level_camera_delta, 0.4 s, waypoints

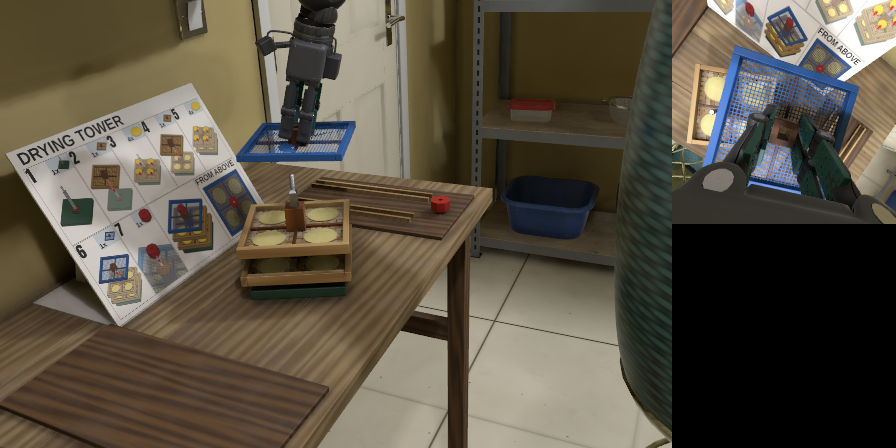R -87 332 1097, -25 97 6, 15 -2 99, 29. Camera 560, -3 43 90, 100 7 0

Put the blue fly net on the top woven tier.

R493484410499488499471
